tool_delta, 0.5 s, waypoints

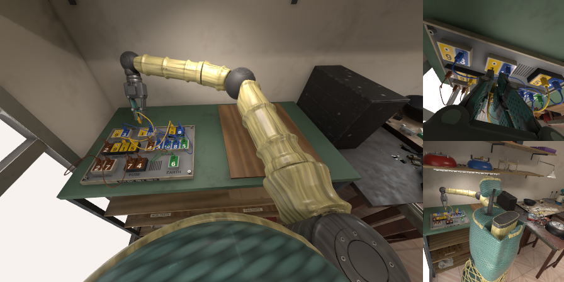R -338 402 551, 5 84 -54, 100 -1 7, 11. Base. Head -22 46. Camera 521, 0 72 69, 100 0 0

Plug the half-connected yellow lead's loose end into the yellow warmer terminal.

R511493503500499500489 B500500500 E501500
